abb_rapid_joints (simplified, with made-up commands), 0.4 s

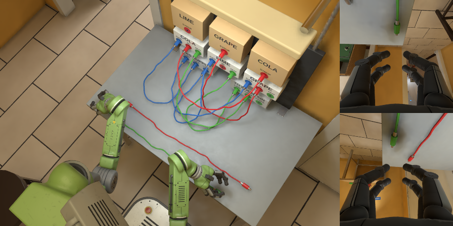R joints -34 -41 96 55 26 -163 74, 409 -172 112, 16 -67 -72, 97 23 0, 28, tips 19 -21 147, 18 22 147, -18 22 147, -18 -21 146. L joints 23 -30 77 69 -1 -116 5, 405 511 111, -1 69 -72, -100 -1 0, 28, tips 19 22 147, 18 -22 147, -18 -22 147, -18 22 147. Torso joints 616. Base. Camera 179 -243 1571, 24 28 -93, 60 -79 -9
T_ROB_R: MoveAbsJ [-34.2,-41.4,95.6,55.1,26.3,-163.3,74.5], v10, fine, tool0;
T_ROB_R: g_MoveTo 27.6;
T_ROB_R: Set_thumb [18.6,-21.4,146.7];
T_ROB_R: Set_index [18.4,22.3,146.6];
T_ROB_R: Set_middle [-18.4,21.6,146.6];
T_ROB_R: Set_ring [-18.4,-21.1,146.1];
T_ROB_L: MoveAbsJ [23.1,-29.8,77.2,69.1,-1.1,-116.4,4.7], v10, fine, tool0;
T_ROB_L: g_MoveTo 28.0;
T_ROB_L: Set_thumb [18.8,22.2,146.7];
T_ROB_L: Set_index [18.4,-21.9,146.9];
T_ROB_L: Set_middle [-18.4,-21.5,146.6];
T_ROB_L: Set_ring [-18.4,22.0,146.7];
Set_torso [615.7];
Set_base [0.0,0.0,0.0];

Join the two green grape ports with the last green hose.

T_ROB_R: MoveAbsJ [-35.1,-41.2,90.7,60.9,22.6,-160.5,69.1], v60, fine, tool0;
T_ROB_R: g_MoveTo 13.4;
T_ROB_R: Set_thumb [18.6,-12.4,143.7];
T_ROB_R: Set_index [18.4,10.3,142.6];
T_ROB_R: Set_middle [-18.4,9.7,142.6];
T_ROB_R: Set_ring [-18.4,-10.1,143.1];
T_ROB_L: MoveAbsJ [22.1,-30.4,75.2,69.5,-4.5,-113.5,5.1], v20, fine, tool0;
T_ROB_L: g_MoveTo 11.8;
T_ROB_L: Set_thumb [18.8,13.2,143.7];
T_ROB_L: Set_index [18.4,-7.9,142.9];
T_ROB_L: Set_middle [-18.4,-8.6,142.6];
T_ROB_L: Set_ring [-18.4,9.0,142.7];
Set_base [-0.1,-0.2,0.0];
